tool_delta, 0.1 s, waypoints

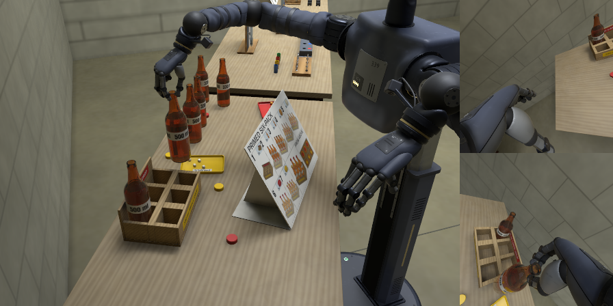R -188 555 1195, 1 100 0, -84 1 -54, 17, tips 15 27 124, 23 60 125, 5 58 125, -11 43 56, -22 42 51. L 247 503 627, 0 100 0, 94 0 34, 96, tips 15 12 123, 21 -106 124, 4 -106 125, -13 -107 122, -28 -104 102. Base. Camera 903, -1 54 84, 100 2 0

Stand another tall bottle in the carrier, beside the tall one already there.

R528544494499501489486t501522493i498487495m500490495r500500500l500500500 L499501500500500500500 B500500500
